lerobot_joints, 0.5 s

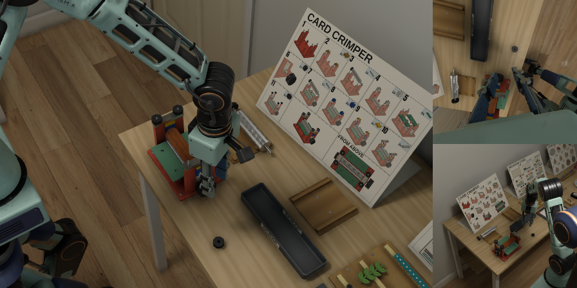R joints 12 26 -22 110 14 46 23, 425 -229 166, 1 0 -100, -90 -43 -2, 41. Torso joints 376. Base. Camera 63 -766 1104, 35 51 -78, 83 -56 1
{"j1.pos": 12.4, "j2.pos": 25.7, "j3.pos": -22.1, "j4.pos": 110.0, "j5.pos": 14.0, "j6.pos": 46.3, "j7.pos": 22.5, "grip.pos": 30, "t1.pos": 375.9, "forward.pos": 0.0, "left.pos": 0.0, "turn_left.pos": 0.0}

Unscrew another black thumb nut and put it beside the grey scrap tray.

{"j1.pos": -8.1, "j2.pos": 28.7, "j3.pos": -35.3, "j4.pos": 109.5, "j5.pos": 23.0, "j6.pos": 48.1, "j7.pos": 89.4, "grip.pos": 30, "t1.pos": 376.0, "forward.pos": 0.1, "left.pos": -0.1, "turn_left.pos": 0.0}
